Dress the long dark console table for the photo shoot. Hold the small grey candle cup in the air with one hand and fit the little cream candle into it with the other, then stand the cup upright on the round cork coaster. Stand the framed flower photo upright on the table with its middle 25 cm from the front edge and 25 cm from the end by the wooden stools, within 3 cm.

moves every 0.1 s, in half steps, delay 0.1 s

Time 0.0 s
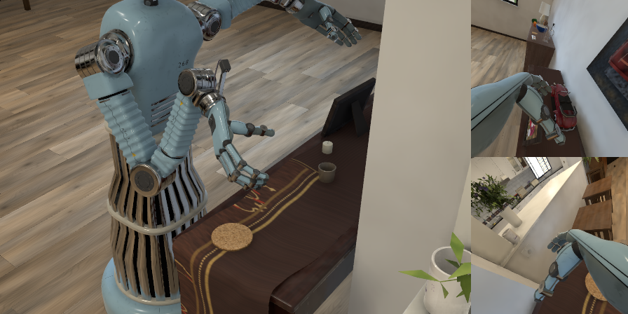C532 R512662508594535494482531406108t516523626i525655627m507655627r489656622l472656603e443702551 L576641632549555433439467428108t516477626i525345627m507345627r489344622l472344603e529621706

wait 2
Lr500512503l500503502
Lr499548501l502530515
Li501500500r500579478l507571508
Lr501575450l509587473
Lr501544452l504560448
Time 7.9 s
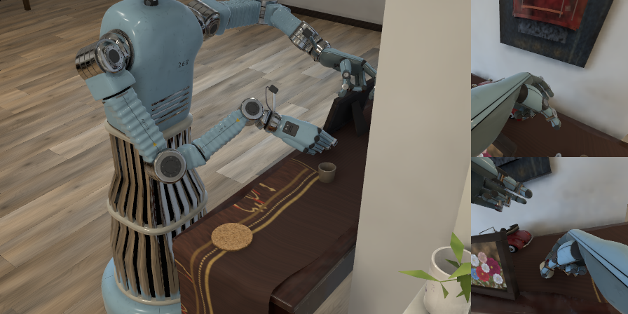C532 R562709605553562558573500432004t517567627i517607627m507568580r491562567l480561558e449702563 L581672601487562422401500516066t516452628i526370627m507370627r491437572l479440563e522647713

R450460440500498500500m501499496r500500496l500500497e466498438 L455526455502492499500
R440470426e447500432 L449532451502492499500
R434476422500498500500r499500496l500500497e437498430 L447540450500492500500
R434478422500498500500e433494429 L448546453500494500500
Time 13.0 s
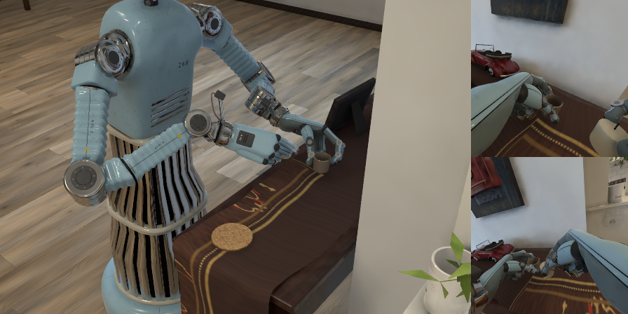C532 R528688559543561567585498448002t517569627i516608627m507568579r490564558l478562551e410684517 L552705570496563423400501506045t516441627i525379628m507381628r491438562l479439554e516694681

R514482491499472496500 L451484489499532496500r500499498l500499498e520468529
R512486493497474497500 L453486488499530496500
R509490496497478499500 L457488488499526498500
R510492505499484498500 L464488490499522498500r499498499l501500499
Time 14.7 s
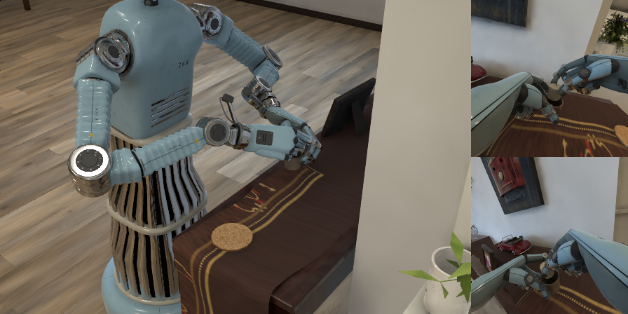C532 R534686562526561574595495471004t516567627i516607627m507568578r490564560l478562553e417669508 L534700566471564429410506542045t516441627i526379628m507381628r491435558l479438551e522684689

R500520500
R500520500
R500518500
R499514503
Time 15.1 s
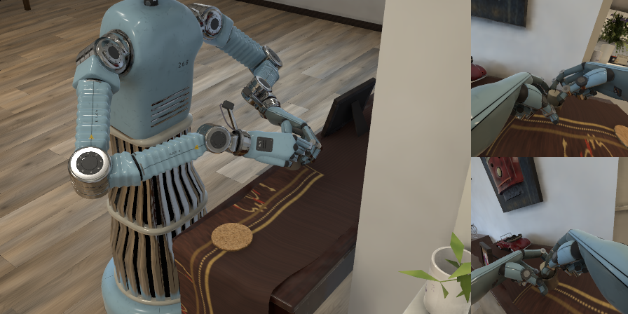C532 R534690561526561574595494471004t516567627i516607627m507568578r490564560l478562553e417671509 L534700566471564429410506542045t516441627i526379628m507381628r491435558l479438551e522684689

R498508501 Lt501495500
hold
R500500500
hold
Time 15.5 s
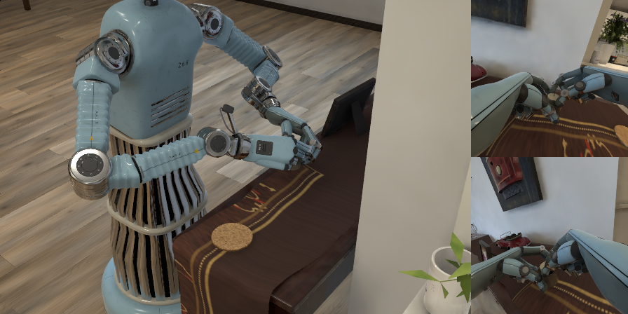C532 R534692562526561574595494471004t516567627i516607627m507568578r490564560l478562553e416672509 L534700566471564429410506542044t517441628i526379628m507381628r491435558l479438551e522684689

Rt499504500i501497500l501500500
Rt500501500i500499500m500500499
Rt500499500i500501500m500500499l499500500
Rt500496500i500503500m500500499l499500500
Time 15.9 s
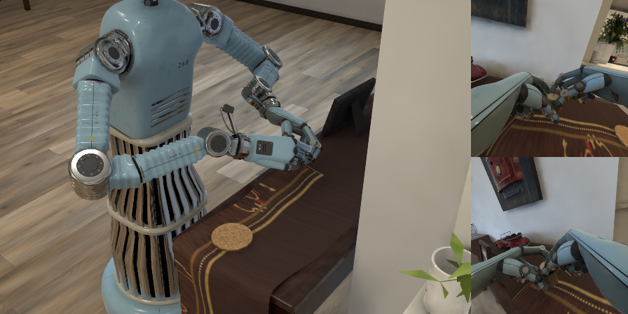C532 R534692562526561574595494471004t517567627i516608628m506568579r490564560l479562553e416672509 L534700566471564429410506542044t517441628i526379628m507381628r491435558l479438551e522684689

Rt499495500i500505499m500500499l500500499
Ri500507500m500500501r500498504l501500502
Rt499498500m501501502r500497505l502498505
Rr500500509l501499504
